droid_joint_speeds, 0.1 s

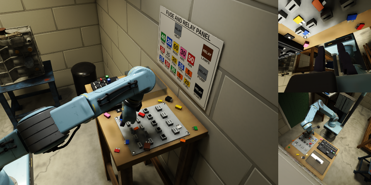R joints 35 50 64 70 -71 123 0, 591 -21 928, -33 15 -93, -32 -95 -4, 26. Torso joints 352. Base. Camera 425 -567 1509, 31 71 -63, 92 -40 0

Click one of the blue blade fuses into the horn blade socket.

[-0.10, 0.23, -0.44, -0.40, -0.36, 0.92, -0.84, 0.64, 0.001, 0.000, 0.000, 0.00]
